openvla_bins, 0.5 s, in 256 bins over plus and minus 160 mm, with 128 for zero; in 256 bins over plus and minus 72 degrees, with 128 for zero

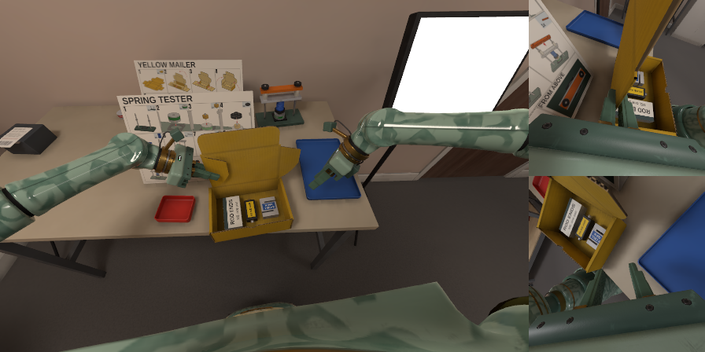R 151 14 555, -47 56 68, 51 -45 73, 40. L -146 -5 566, 81 25 53, 16 77 -61, 6. Base. Head -9 53. Camera 587, 0 -60 -80

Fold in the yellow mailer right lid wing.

125 86 156 162 72 101 94 128 128 128 128 128 128 10 128 128 128 128 128
